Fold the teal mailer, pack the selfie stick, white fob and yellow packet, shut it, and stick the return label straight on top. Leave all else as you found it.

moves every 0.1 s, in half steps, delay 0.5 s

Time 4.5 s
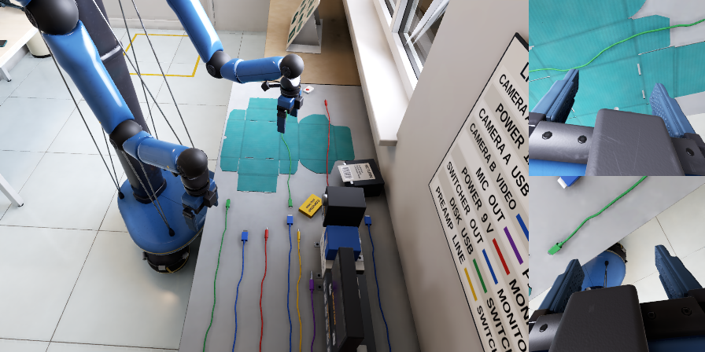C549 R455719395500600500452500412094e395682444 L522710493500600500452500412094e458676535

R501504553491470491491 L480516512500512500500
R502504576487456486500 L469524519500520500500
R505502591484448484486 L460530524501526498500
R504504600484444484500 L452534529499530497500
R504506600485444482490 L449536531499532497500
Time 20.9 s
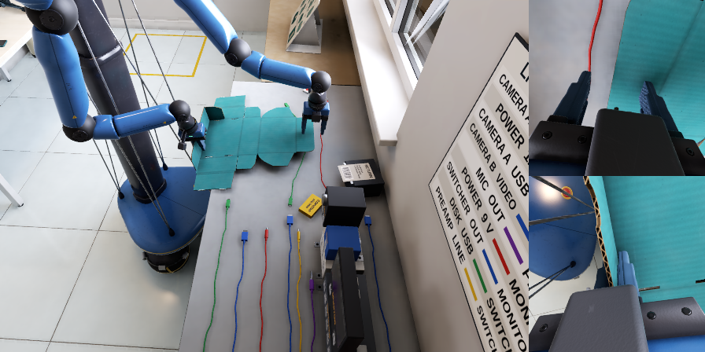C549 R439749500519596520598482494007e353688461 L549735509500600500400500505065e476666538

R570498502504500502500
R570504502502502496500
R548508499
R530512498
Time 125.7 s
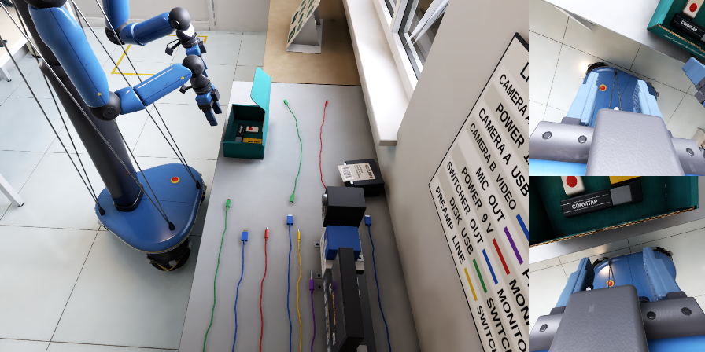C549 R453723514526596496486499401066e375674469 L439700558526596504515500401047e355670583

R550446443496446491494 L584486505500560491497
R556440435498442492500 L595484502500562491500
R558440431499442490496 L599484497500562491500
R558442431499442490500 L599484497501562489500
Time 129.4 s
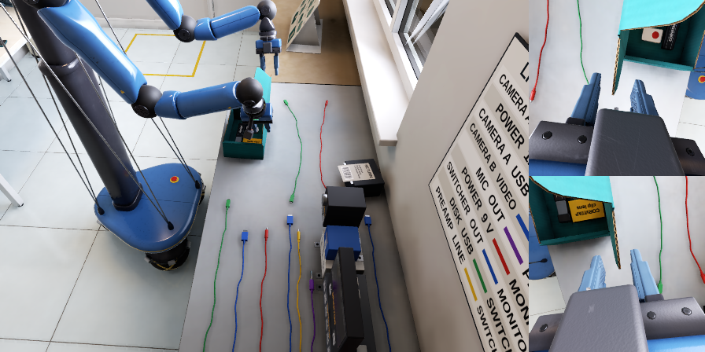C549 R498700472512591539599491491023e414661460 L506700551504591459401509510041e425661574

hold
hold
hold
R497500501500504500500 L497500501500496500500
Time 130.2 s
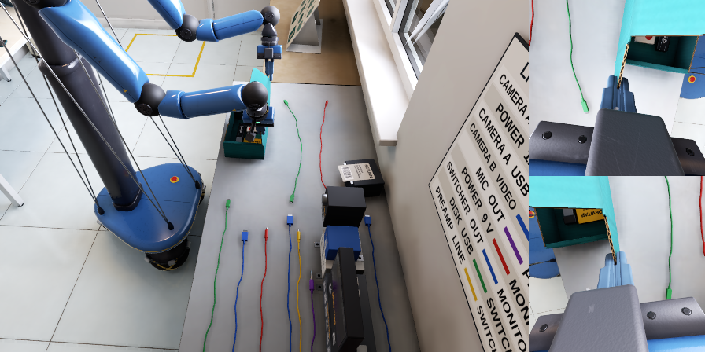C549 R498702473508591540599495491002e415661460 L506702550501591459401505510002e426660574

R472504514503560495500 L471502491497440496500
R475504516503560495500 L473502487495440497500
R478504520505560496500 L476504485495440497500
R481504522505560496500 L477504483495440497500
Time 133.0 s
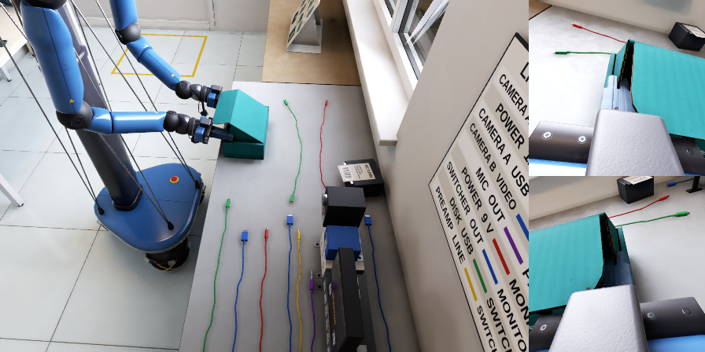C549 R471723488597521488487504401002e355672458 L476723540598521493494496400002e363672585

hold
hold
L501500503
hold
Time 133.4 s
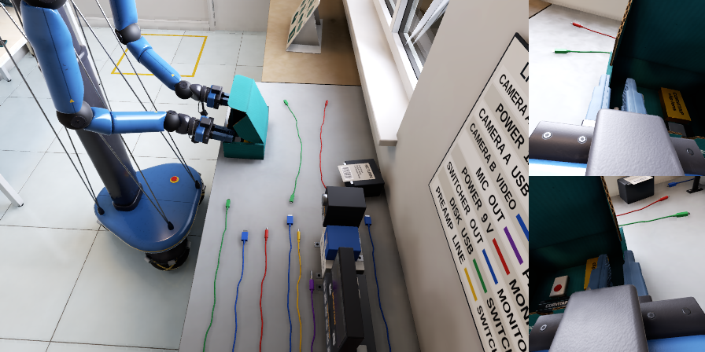C549 R471723488597521488487504401020e355672458 L476723540597521493494496400020e363672585

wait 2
R481494501500498500504 L481494501500500500503
R461488504499496502509 L464490503502500501510
R447468510490490506500 L459478516513498505500
R443448517481482515509 L464468533526496510516
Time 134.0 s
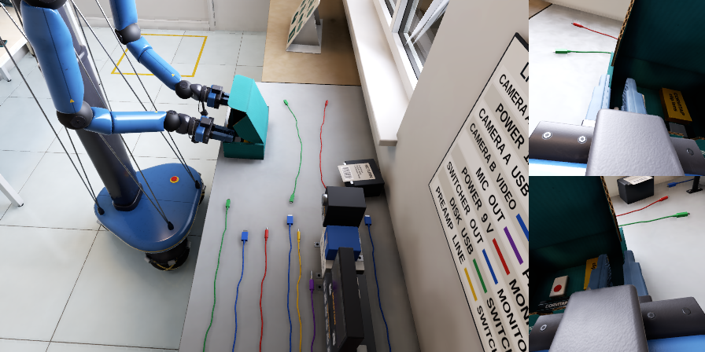C549 R471723488597521488487504401020e355672458 L476723540597521493494496400020e362672585

R457438520476478519500 L487472541533498516500
R472436521473476520500 L511480542535502519500
R482438520471474520506 L521486541536504522505
R493444517471476520500 L525492534532508524500
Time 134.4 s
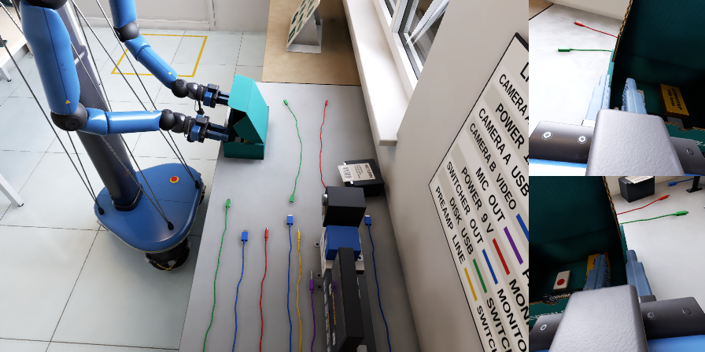C549 R466721489597522490490503401029e352671455 L472721541597522494494498400021e360671588

R499448515473476520500 L529498527530510525500
R501450514474476518505 L530500525528512524504
R507450513473476520500 L531504522527516526500
R514452512472476521500 L535508519525520530500
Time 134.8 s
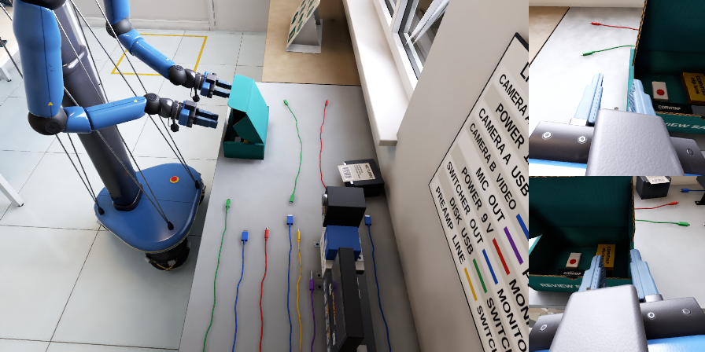C549 R457707493594535501507484402040e342667446 L470716550594535501493521403040e353668592

R518452512471474520506 L539510517526522532505
R528450515466468525500 L550514513526528535500
R538448518461464529505 L559518509527536538504
R547454519459462530500 L564520503525542538500
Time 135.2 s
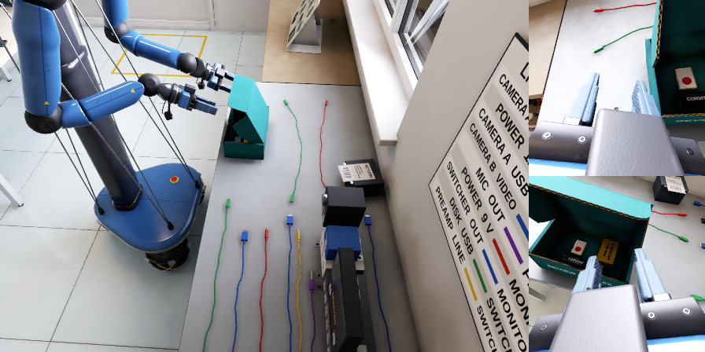C549 R457694497585552509531466411046e340667448 L477715557584553503477541412045e354670583

R553464520458460532506 L567520498522546539505
R556476522458460532500 L570518493516550538500
R555488525459462530505 L572518485509554534505
R551502528459462530500 L574516477503556527500
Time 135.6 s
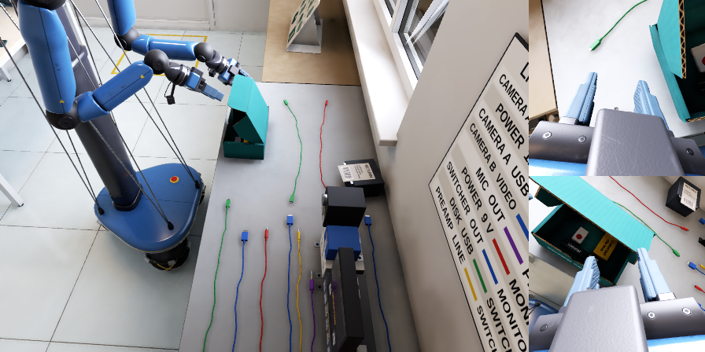C549 R461684499574567513553455428057e349671456 L486718560571571500453547425054e364672577

R546516528461464529500 L576514469497558521505
R525536521475476521500 L573510462492558514500
R500556512492492511500 L567510457488556505500
R477562504500500504500 L543508434491540500500
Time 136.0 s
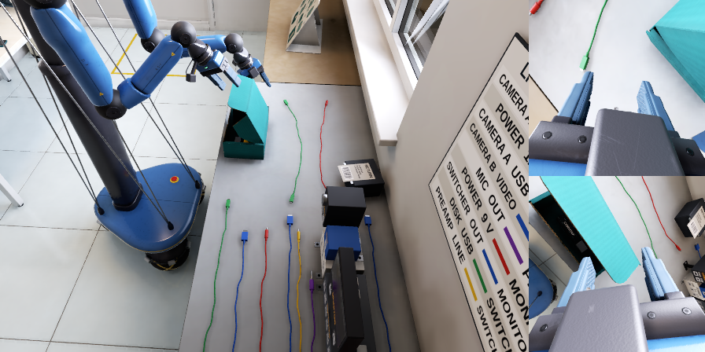C549 R473677504553585508580453464068e378673471 L501722559546588490419537455063e391673572

R462560502501500503500 L514508407494522499500
R456560501 L495510388498510499500
R458560502 L485508385
R465564501 L482508387
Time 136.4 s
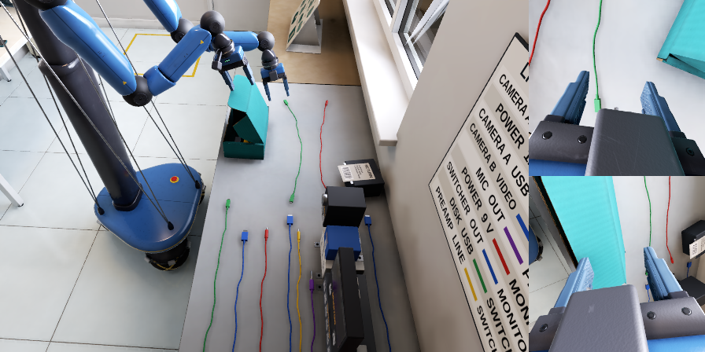C549 R481683510536593497593464492068e398668481 L518726551525593471403524494069e421663572

R471568503 L481510394
R486558501501500503500 L478508424
R500550500502500505500 L472508464
R514542499500500504500 L478504490
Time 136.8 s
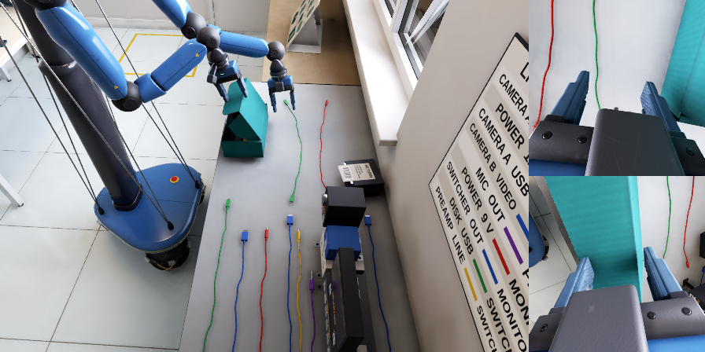C549 R474697510534594497594466492068e390670478 L521728531520591464403524509069e433655566

R523536499
R530530498501500507500
R531524497501500514500 L499504502
R524516497502500513500
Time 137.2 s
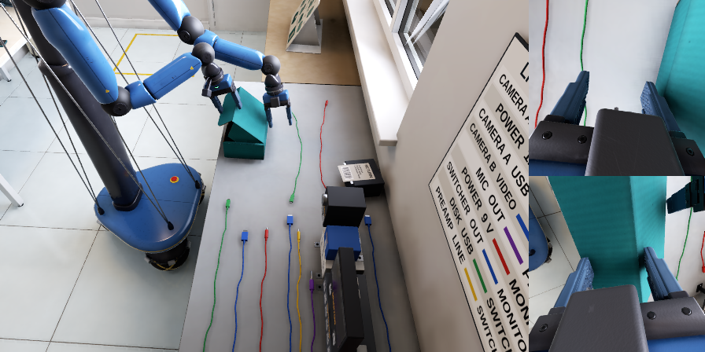C549 R469711511532595497594468492068e382672474 L515730511520591465403524509069e431655556

hold
hold
R500508500499500490500
R498516499498500483500
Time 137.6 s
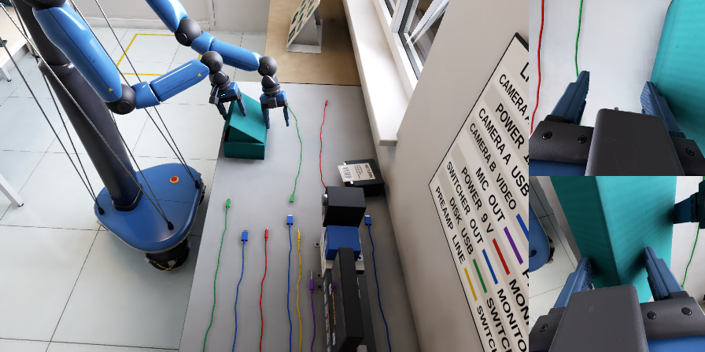C549 R474717510528596497596472492068e386672475 L515729511520591464403525509068e430656556

R496520500498500478500
R496518500498500483500
R496512500499500502500
R493506501503500524500
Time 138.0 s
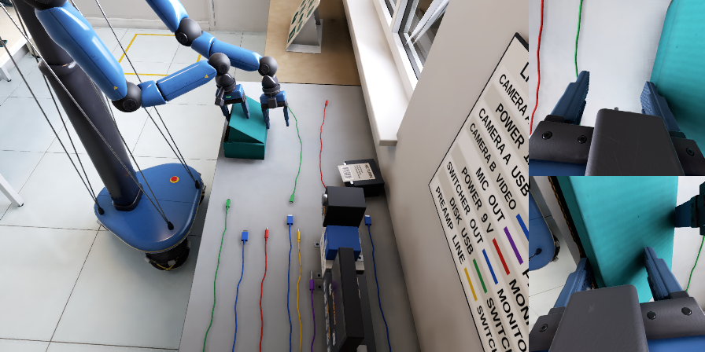C549 R476719510524597498597476492068e390670477 L515730511520591464403524508068e430656557

R493506501504500539500
R493508501502500542500
R494512499503500540500
R494514499503500536500
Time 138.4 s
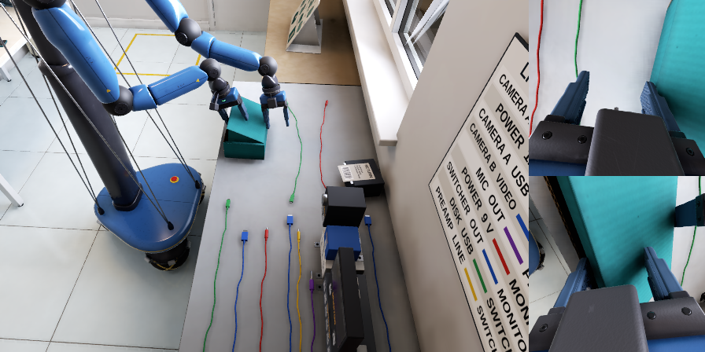C549 R474722510536593497593464492069e383672474 L514730511520591464403524508068e429656557

R496520500503500529500
R496524500502500522500
R497516501
hold
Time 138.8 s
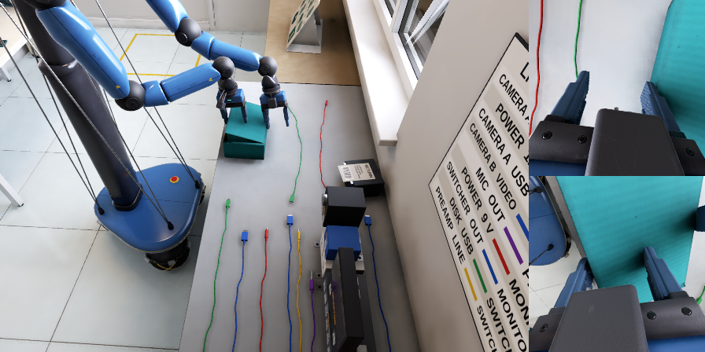C549 R473723510510599499599489492068e393670478 L514730511520591464403524508068e429656557

hold
R498478499 L509482512
R498454499 L519462528
R500444500 L518446551500496500500
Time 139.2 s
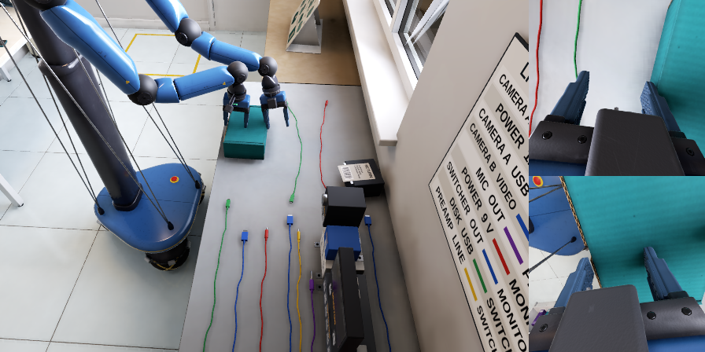C549 R472727510492600501599508492068e403666480 L514730511520591464403524508069e429656557

R499450502 L506446569501492503497
R499470502 L478464586503488504500
L453484595503484506500
L438496596503482506500
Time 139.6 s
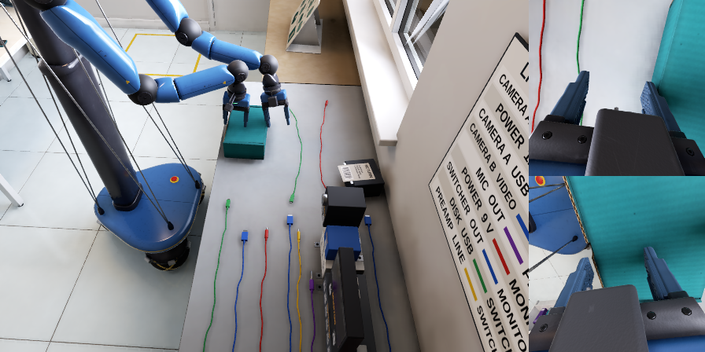C549 R472723510492600501599508492068e403666480 L517726514520591464403524508069e430656558

L436498597503484506495
L437500595505484507500
L437500595505482507500
L437502595505482507500
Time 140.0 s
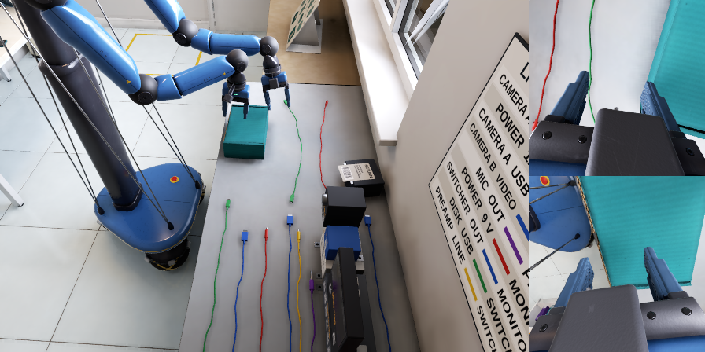C549 R472716510491600501599509492068e403666480 L514718529521592467403522502066e425660563

L434502596502482508495
L434502596502482508500
L435504594505482507500
L435504594505482507500
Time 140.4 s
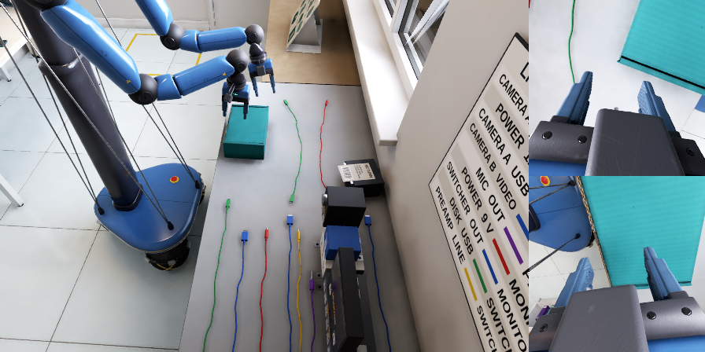C549 R472716510491600501599509492068e403665480 L500717550520594472402518490061e411668571

L432504595505482507495
L432506595505482507500
L433506593505482507500
L433506593505482507500
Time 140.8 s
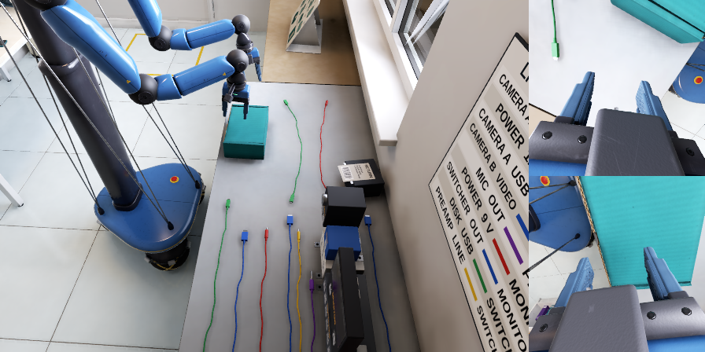C549 R472716510491600501599509492068e403665480 L486717572519595477404513476056e398672575

L433508593505482507495
L432508595505482507500
L432506595505482507497
L433506593505482507500
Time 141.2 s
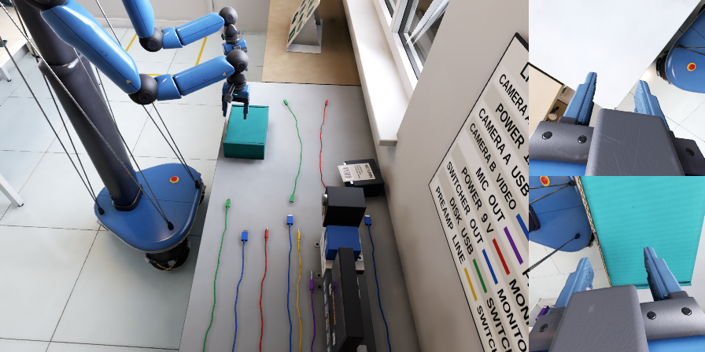C549 R472716510491600501599509492068e403665480 L471718592517597482407509464051e388673577

L433508593505482507500
L432508595505482507500
R500498500 L432508595505482507495
L432508595505482507500
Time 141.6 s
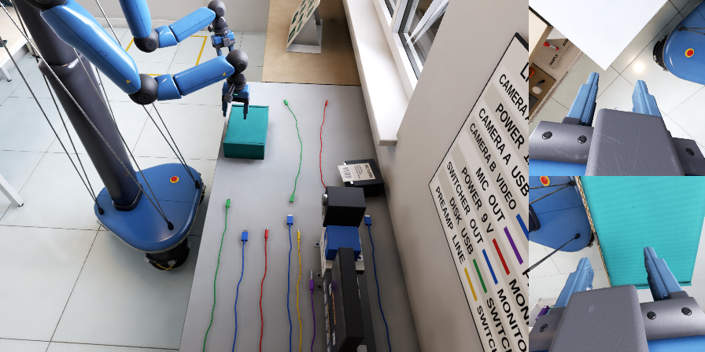C549 R472716510491600501599509492068e403666480 L454719615514598488414506450043e382674576

L430508594505482507500
L432506595505482507500
L432506595505484507495
L432506595505484507500
